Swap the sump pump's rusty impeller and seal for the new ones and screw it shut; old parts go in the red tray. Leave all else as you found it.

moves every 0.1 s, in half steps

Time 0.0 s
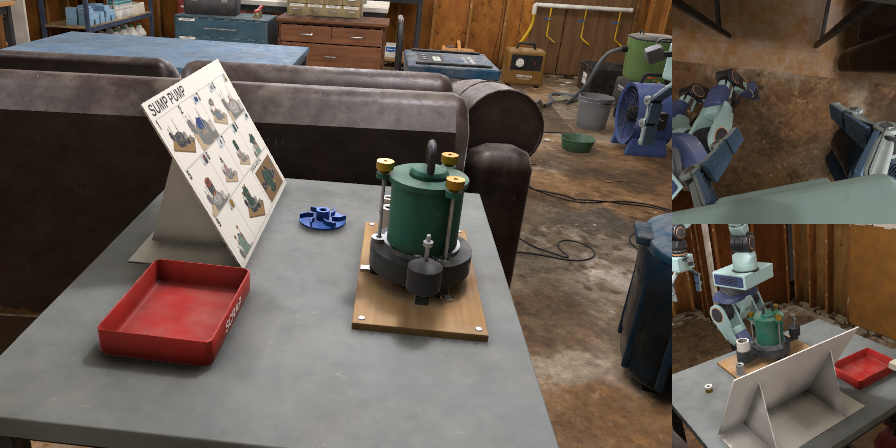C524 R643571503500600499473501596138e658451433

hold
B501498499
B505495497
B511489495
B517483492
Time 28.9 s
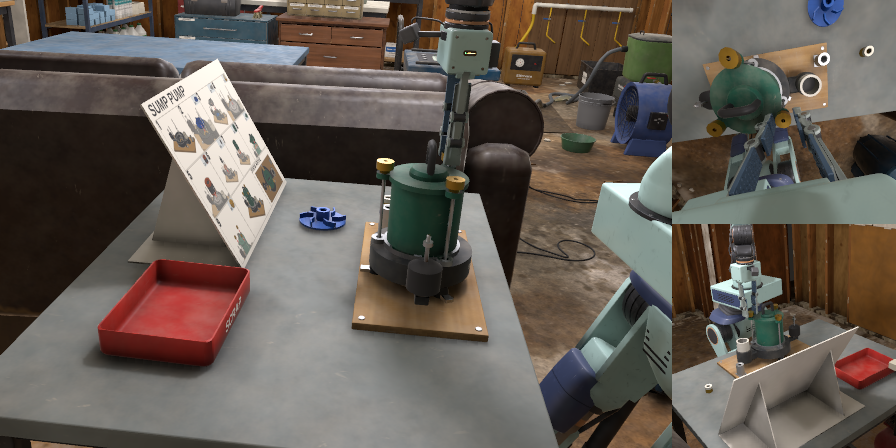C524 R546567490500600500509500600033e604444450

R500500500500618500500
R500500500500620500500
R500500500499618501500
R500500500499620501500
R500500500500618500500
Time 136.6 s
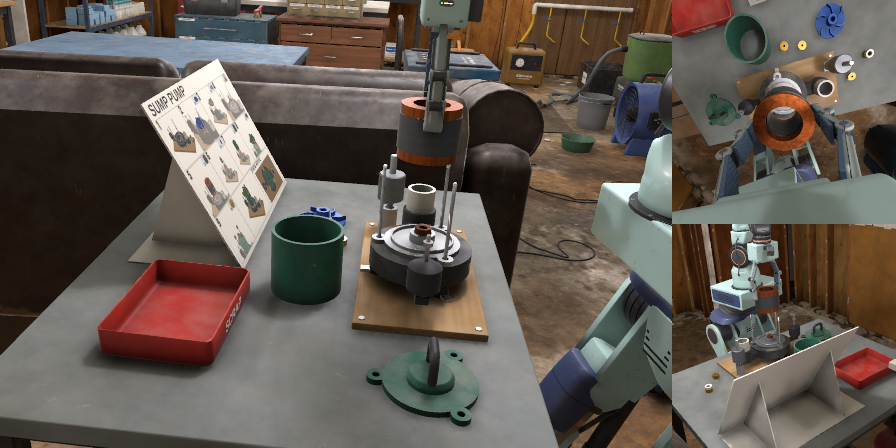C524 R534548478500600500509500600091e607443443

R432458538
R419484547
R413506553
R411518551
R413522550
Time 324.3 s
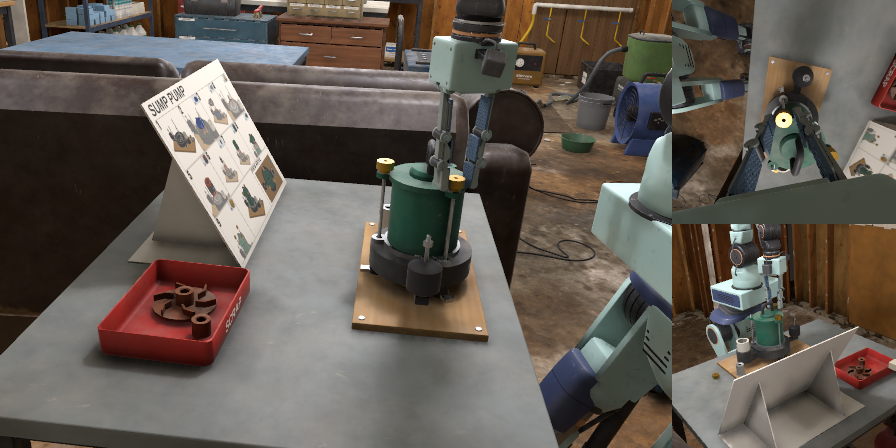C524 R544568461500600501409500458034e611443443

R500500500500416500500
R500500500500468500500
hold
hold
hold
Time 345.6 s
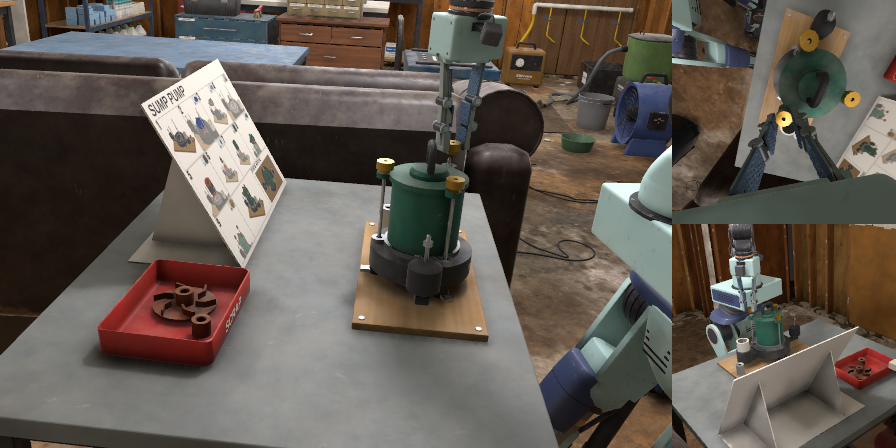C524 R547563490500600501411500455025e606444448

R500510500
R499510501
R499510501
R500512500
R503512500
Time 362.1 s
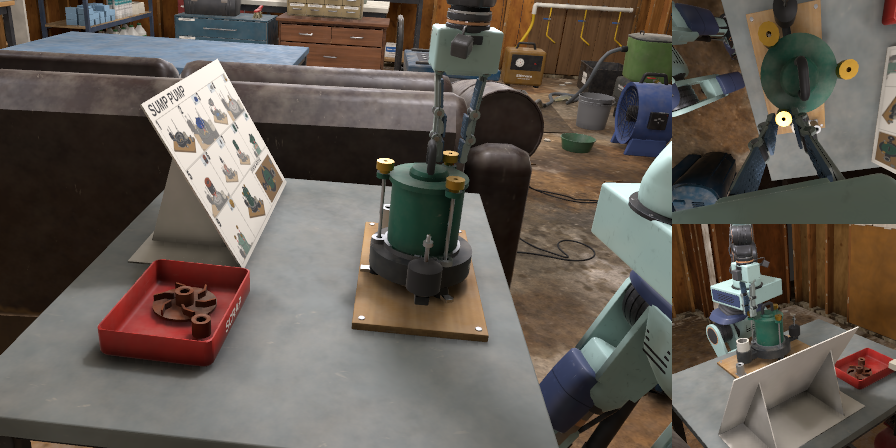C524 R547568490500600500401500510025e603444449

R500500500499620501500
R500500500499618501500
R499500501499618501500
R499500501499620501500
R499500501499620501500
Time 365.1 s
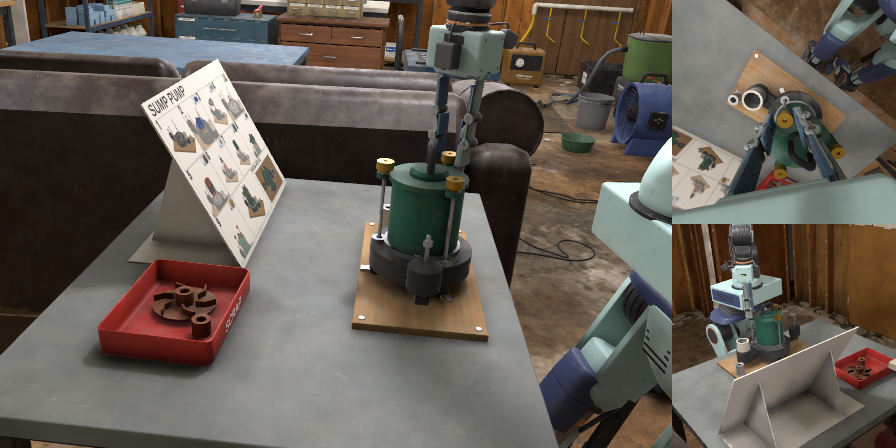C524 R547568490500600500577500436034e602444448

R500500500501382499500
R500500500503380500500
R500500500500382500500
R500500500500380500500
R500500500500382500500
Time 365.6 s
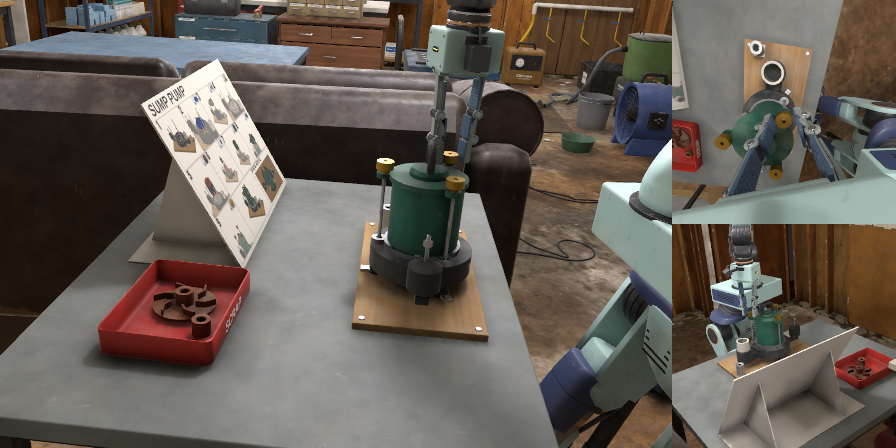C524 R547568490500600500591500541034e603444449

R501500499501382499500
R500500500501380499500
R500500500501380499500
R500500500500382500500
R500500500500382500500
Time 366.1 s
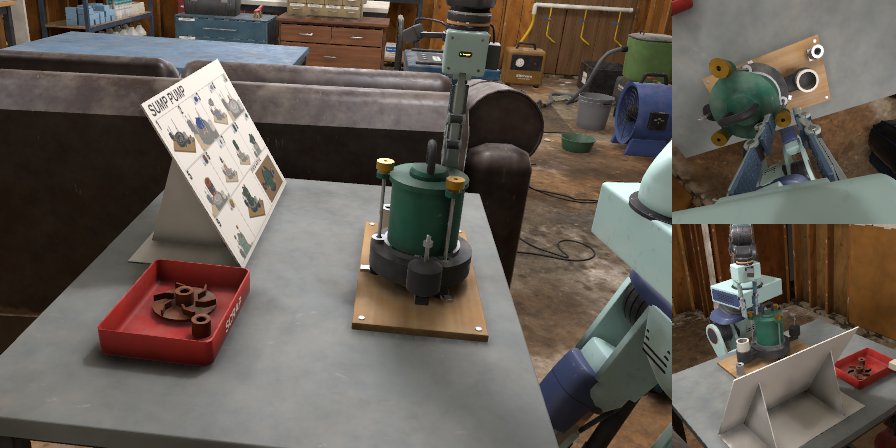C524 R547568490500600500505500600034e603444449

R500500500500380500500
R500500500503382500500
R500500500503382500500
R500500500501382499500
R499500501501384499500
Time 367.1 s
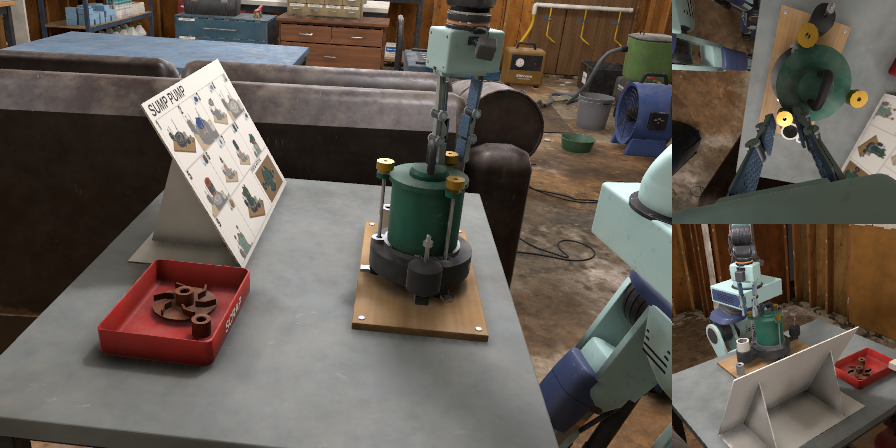C524 R547568490500600500410500456028e603444449

hold
hold
hold
hold
hold
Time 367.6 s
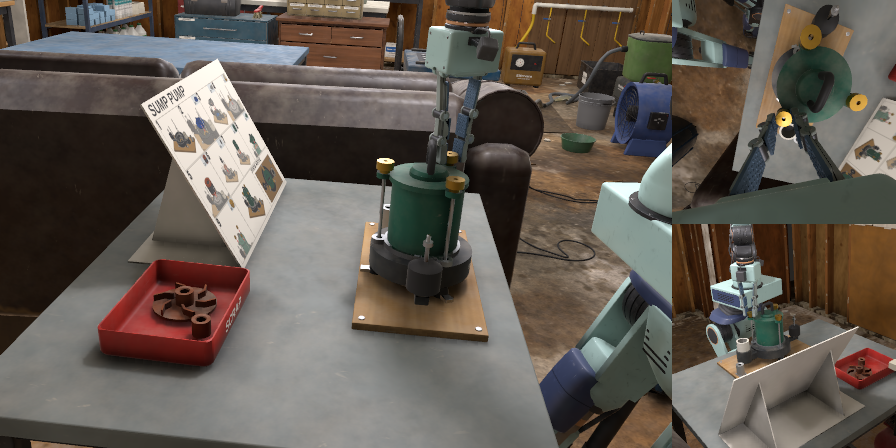C524 R547568490500600500411500455025e603444449

R503500500499550501500
R503500500499598501500
R503500500499618501500
R500500500499620501500
R500500500499620501500
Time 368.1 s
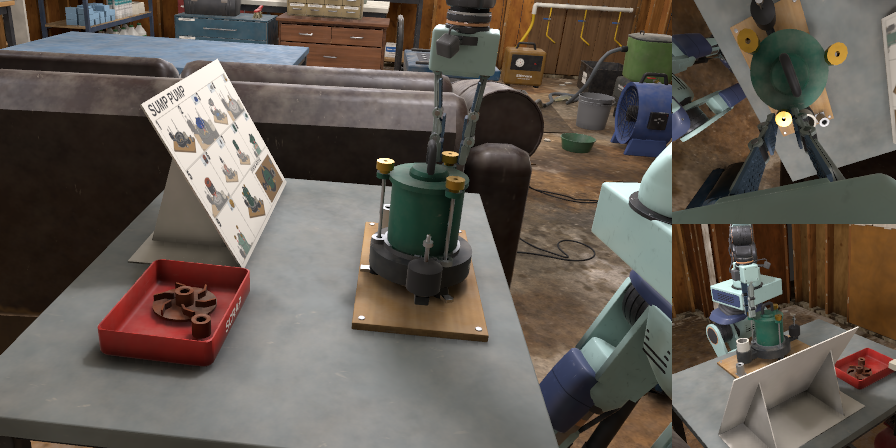C524 R547568490500600500406500533025e603444449

R500500500499616501500
R500500500499618501500
R499500501499618501500
R499500501499618501500
R497500503499618501500
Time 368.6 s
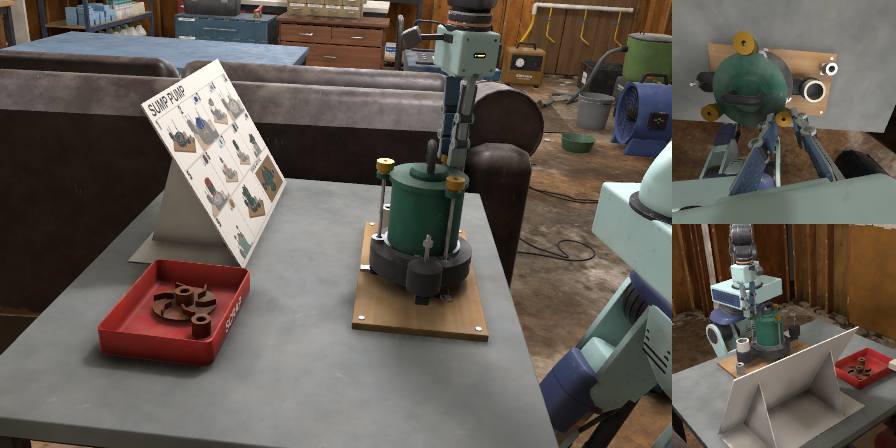C524 R547568490500600500486500599025e603444449

R497500503499618501500
R497500503499618501500
R498500504499620501500
R498500504499618501500
R498500504499620501500
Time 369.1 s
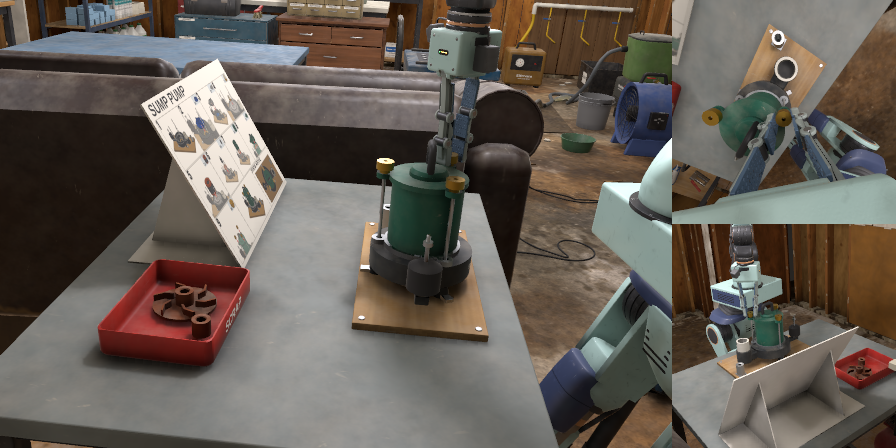C524 R547568489500600500583500556025e602444448

R500500506500618503500
R500500506500618503500
R500500506501620501500
R501500507501620501500
R503500506501620501500
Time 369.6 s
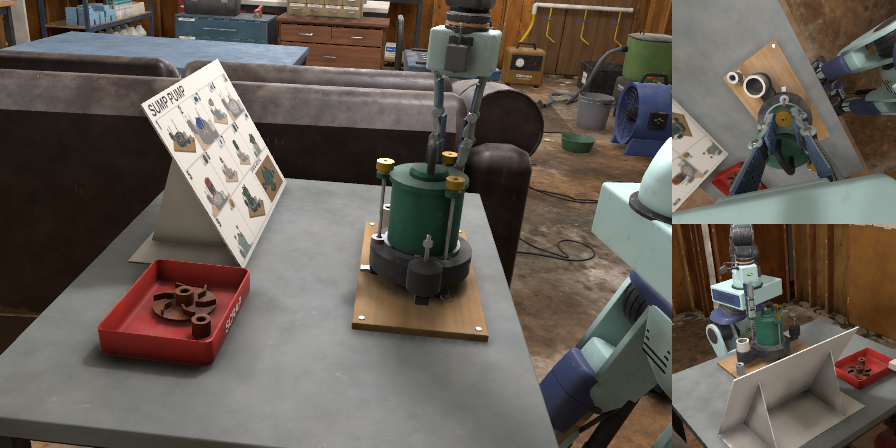C524 R547568489500600499588500452025e602444448

R503500506500620500500
R503500506500620500500
R504500504500618500500
R504500504500610500510
R504500504500570500509
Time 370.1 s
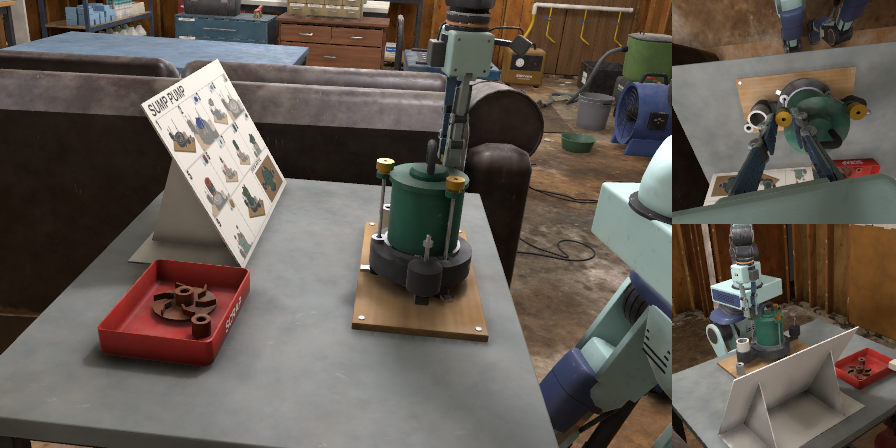C524 R547568490500600500498500400028e602444447

R501500501500526500500
R499500499500504500500
R500500500500492500500
R500500500500450500500
R500500500500406500500
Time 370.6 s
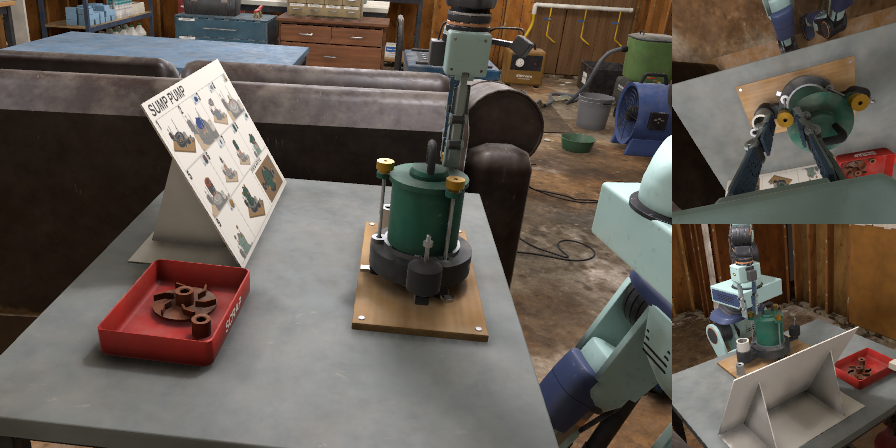C524 R547568490500600500502500400034e602444447

R500500500501386499500
R500500500501384499500
R500500500500382500500
R500500500500382500500
R500500500500380500500
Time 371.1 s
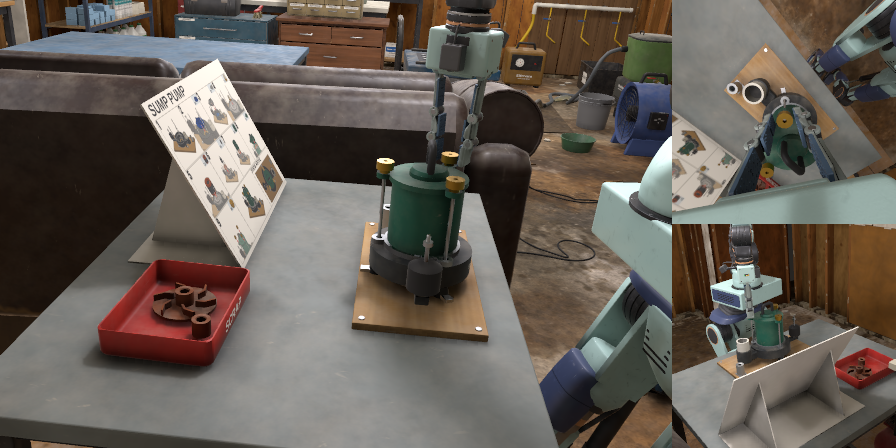C524 R547568490500600500590500455034e602444448

R500500500500382500500
R500500500501380501500
R500500500503380500500
R500500500501384499500
R500500500501382499500
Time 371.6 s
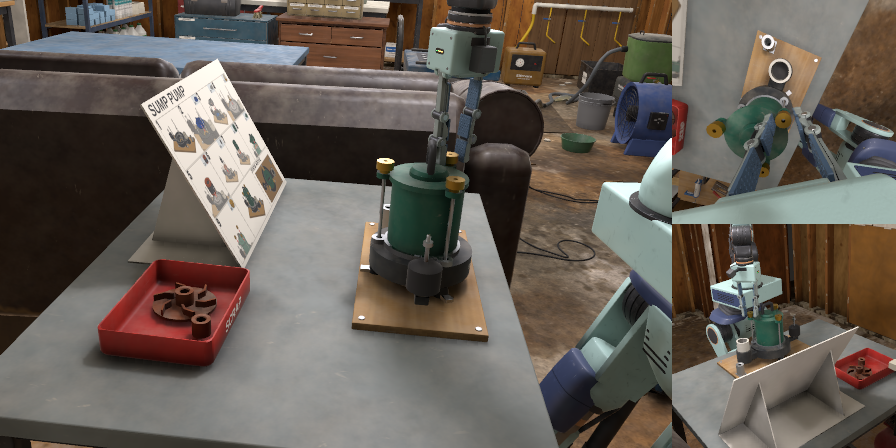C524 R547568490500600500580500560034e602444448

R500500500500382500500
R500500500500382500500
R500500500501382499500
R500500500501382499500
R500500500501380499500
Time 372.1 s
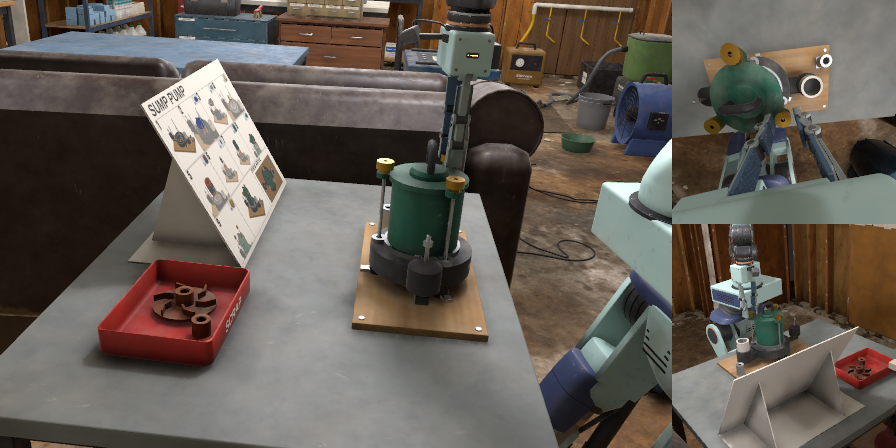C524 R547568490500600500482500598034e603444449

R500500500500380500500
R500500500500380500500
R500500500501382501500
R500500500503382500500
R500500500501382499500
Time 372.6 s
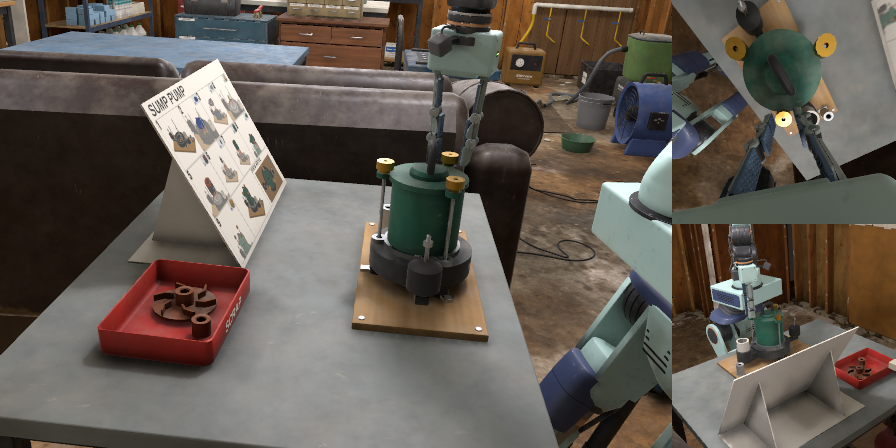C524 R547568490499600500404499527034e603444449

R500500500501384499500
R500500500500392500480
R500500500500430500500
hold
hold
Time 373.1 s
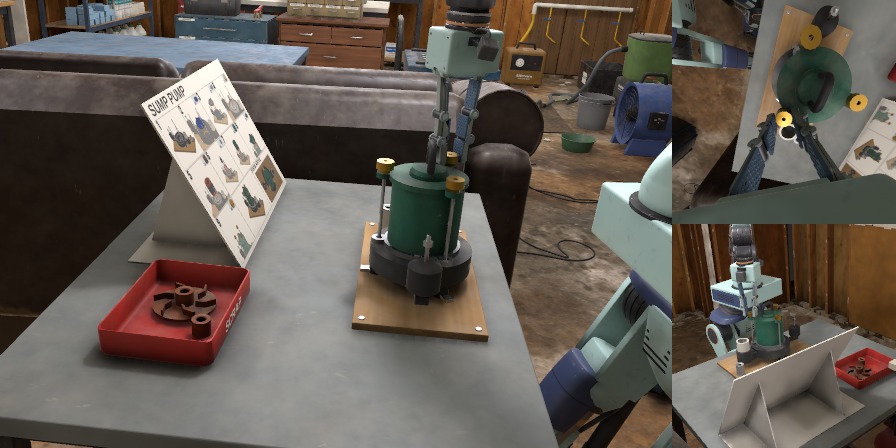C524 R547568490500600500411500454026e603444449

hold
hold
R503500500500508500500
R501500501500546500500
R501502501500586500500
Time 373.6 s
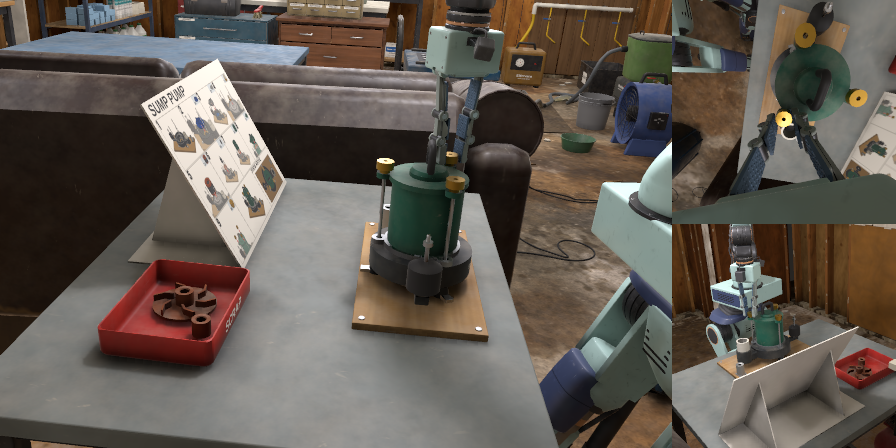C524 R547568490500600500405500468025e603444449

R501502501500606500500
R500502500499612501500
R500502500499612501500
R500502500499608501500
R500502500500610500500
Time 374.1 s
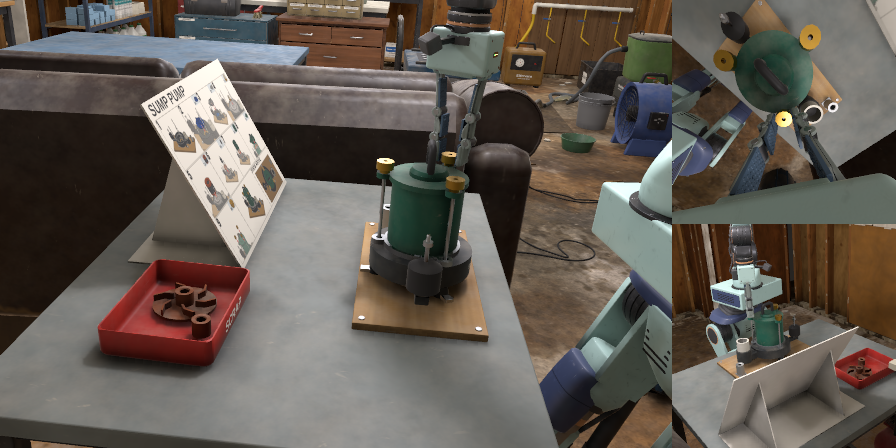C524 R547568490500600500423500563025e603444449

R499502501499612501500
R499502501499610501500
R499502501499612501500
R497502503499608501500e503502506
R497502503499610501500
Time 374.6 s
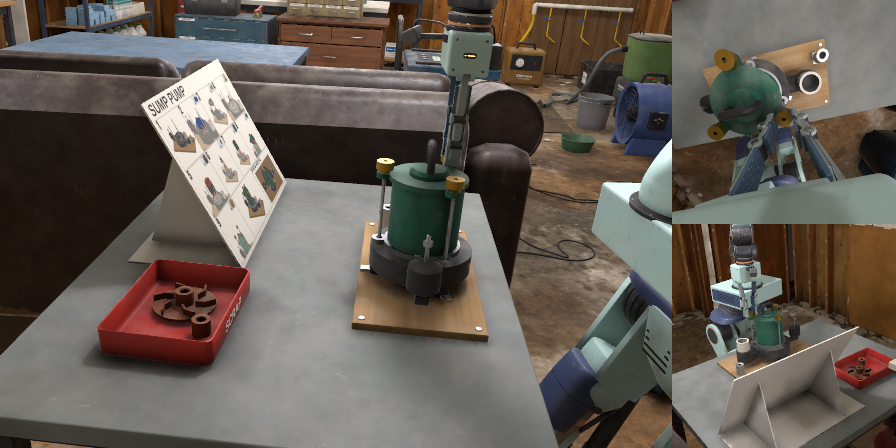C524 R547568489500600500515500599025e603444449

R498502504499612501500
R498502504499612501500
R498502504499612501500
R498502504499612501500
R500502506499612501500
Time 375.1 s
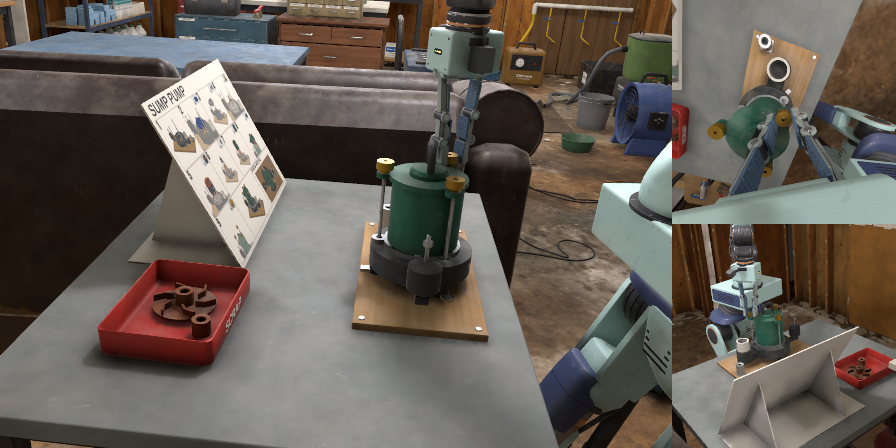C524 R547568489500600500593500537025e603444449

R500502506500608503500
R500502506501612501500
R500502506501610501500
R501502504500612500500
R503502506500610500500
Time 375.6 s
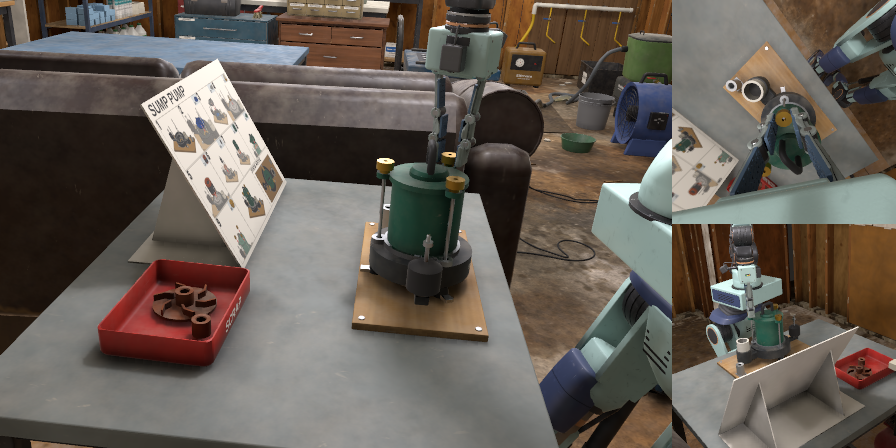C524 R547568489500600500580500440025e602444448

R503502506500594500500
R503502506500574500500
R503502503500542500500
hold
hold
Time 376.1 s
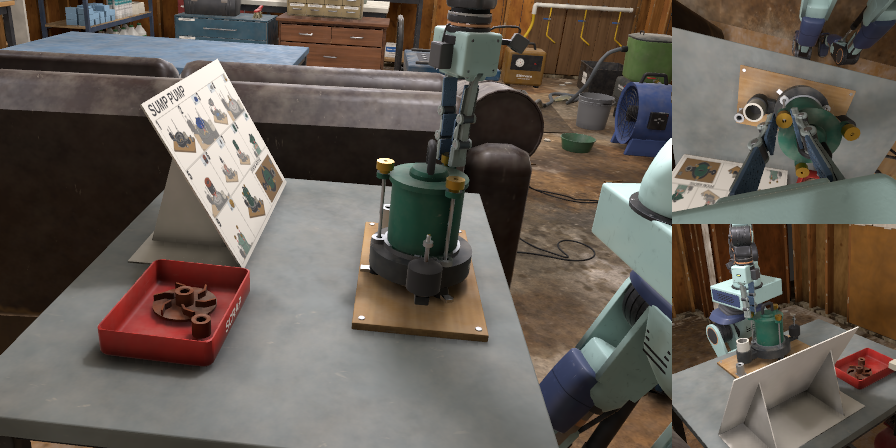C524 R547568490500600499538499407025e602444448

hold
R499502501501516501500
R499502501501532501500
R499500501500536500500
R497500503500536500500
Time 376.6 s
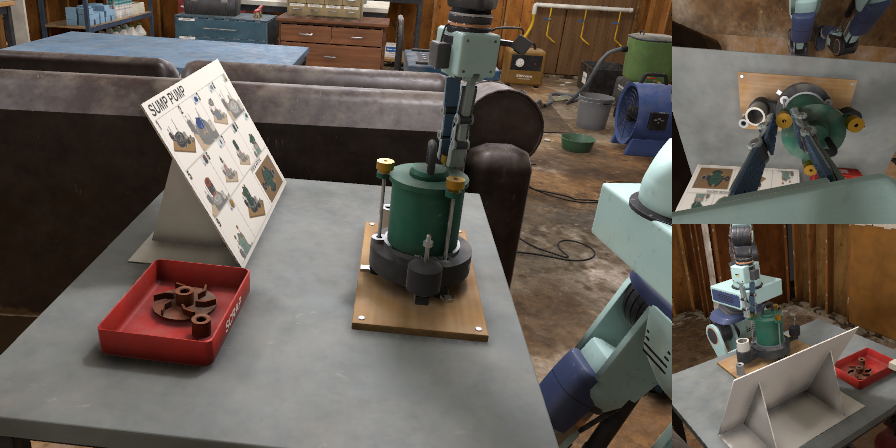C524 R547568490500600500521500402025e602444448

R497500503500540500500
R497500503500540500500
R500500503500538500500
R500500503501536501500
R500500503501524501500
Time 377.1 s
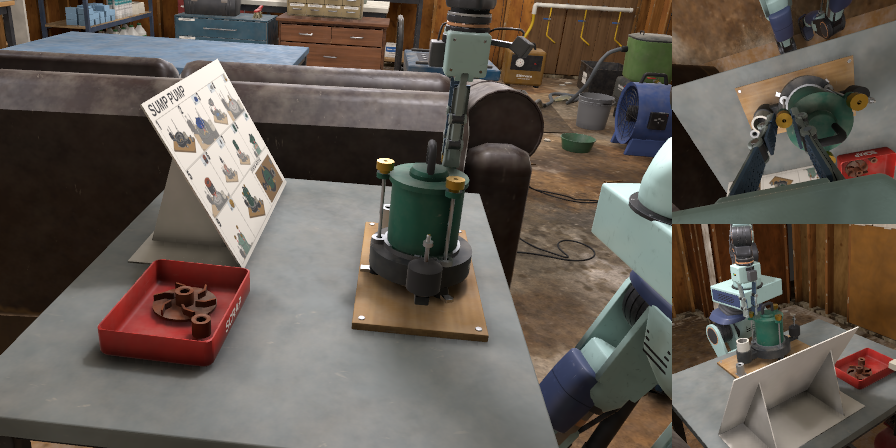C524 R547569490500600500489500401025e602444448

R498500504500512500500
hold
hold
R500500500500500500500
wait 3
R500500500500500500516
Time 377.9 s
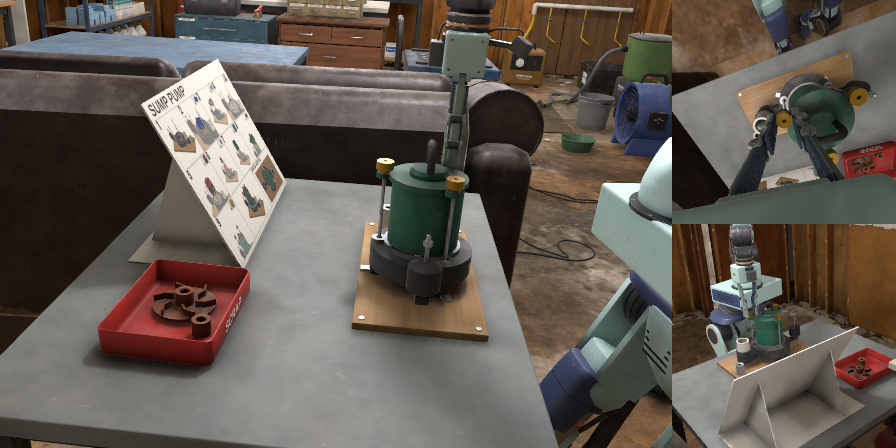C524 R547569490500600499484499401025e602444448

hold
hold
hold
R499492501501494501500
R500472503501480501500
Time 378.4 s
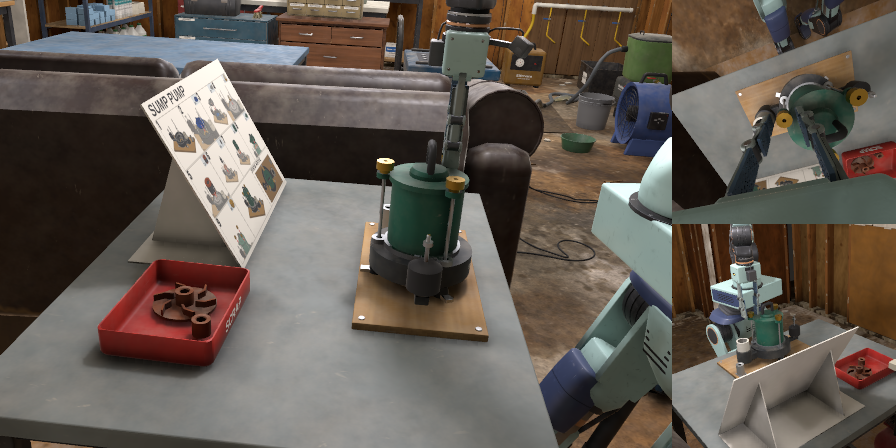C524 R547568490500600500486500401041e603444448

R501450501500462500500
R500434500501446499500
R496426498501436499500
R486422494500430500500
R475430490500424500500
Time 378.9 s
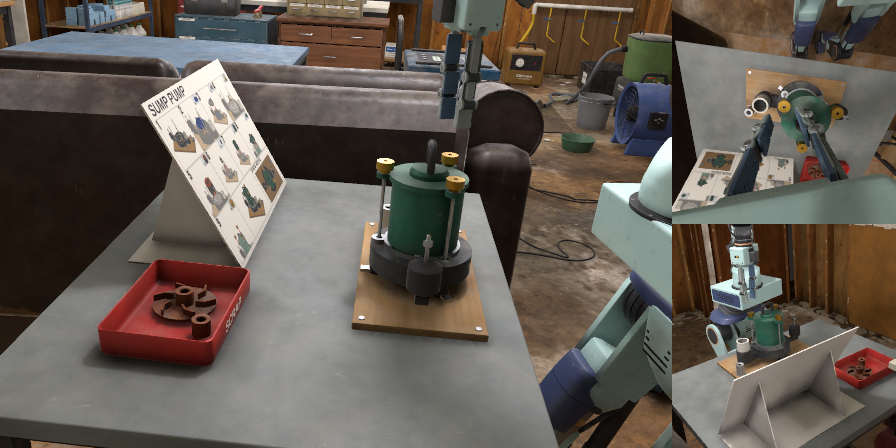C524 R546550489499600501536501407041e612443444

R464452484500422497500
R446474476500420497500
R426496470500412500500
R418514466500406500500
R424532467500404500500
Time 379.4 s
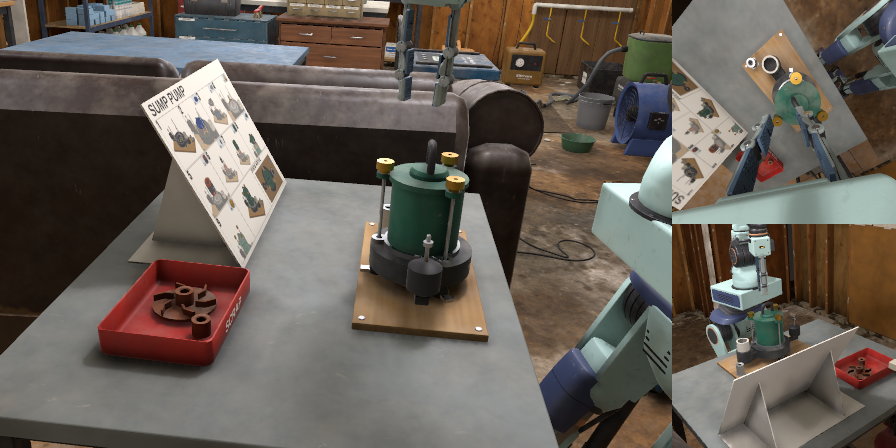C524 R530544483500600500592500462041e604444445

R439548475500410500500
R458566484500414500500
R475572490501426501500
R490560495500448503500
R499538499499466501500
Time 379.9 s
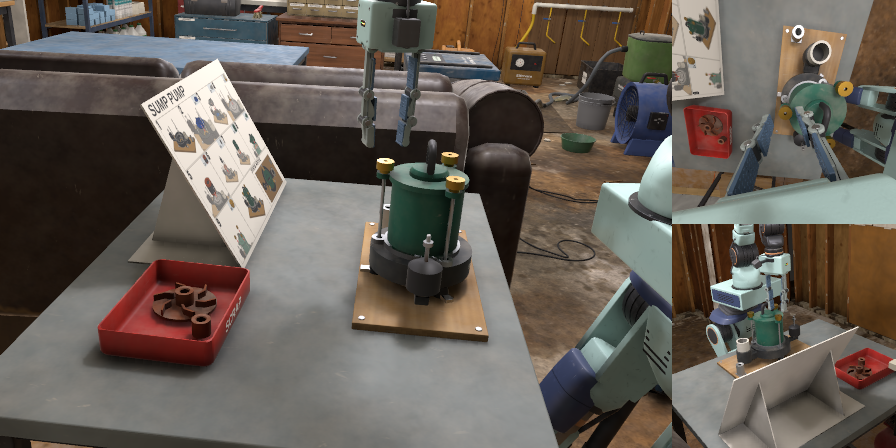C524 R520560478500600500595500532041e590447448

R501516501500486500500
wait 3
R500500500500500500500
hold
hold
R503506497
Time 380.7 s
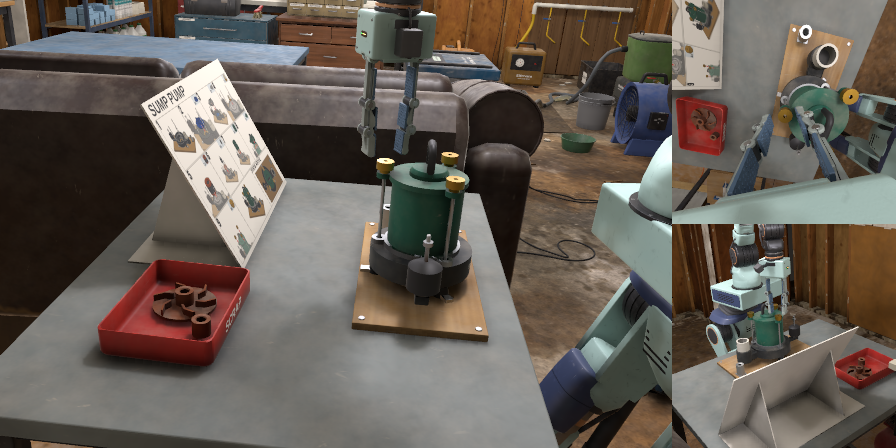C524 R520562478500600500592500538041e589447448

R503512494
R503522494
R501528499
R500524500
R499514501
